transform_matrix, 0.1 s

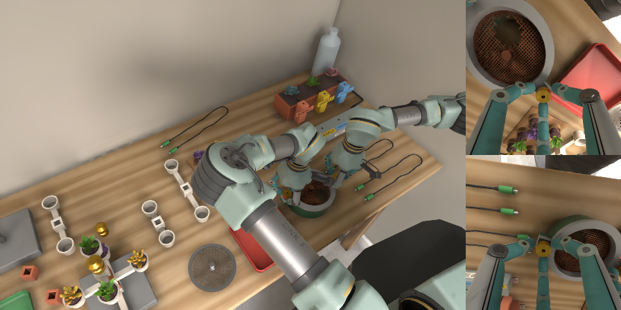R 462 -80 76, 0 0 -100, 26 97 0, 31, tips 0 -24 147, 20 11 146, -20 11 146. L 470 87 77, 0 0 -100, -97 24 0, 32, tips 0 24 147, 21 -12 147, -21 -12 147. Base. Camera 94 461 918, 54 -27 -80, -41 -91 3
right matrix: -0.967 0.256 0.002 0.462 0.256 0.967 -0.004 -0.080 -0.003 -0.003 -1.000 0.076; gripper: 0.031; thumb: 0.000 -0.024 0.147; index: 0.020 0.011 0.146; middle: -0.020 0.011 0.146
left matrix: -0.244 -0.970 0.001 0.470 -0.970 0.244 -0.002 0.087 0.002 -0.001 -1.000 0.077; gripper: 0.032; thumb: 0.000 0.024 0.147; index: 0.021 -0.012 0.147; middle: -0.021 -0.012 0.147
base: 0.000 0.000 0.000

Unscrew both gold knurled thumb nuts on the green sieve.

right matrix: -0.967 0.256 0.002 0.462 0.256 0.967 -0.004 -0.080 -0.003 -0.003 -1.000 0.077; gripper: 0.026; thumb: 0.000 -0.018 0.146; index: 0.016 0.009 0.146; middle: -0.016 0.009 0.146
left matrix: -0.244 -0.970 0.001 0.470 -0.970 0.244 -0.002 0.087 0.001 -0.001 -1.000 0.077; gripper: 0.026; thumb: 0.000 0.018 0.147; index: 0.016 -0.009 0.147; middle: -0.017 -0.009 0.147
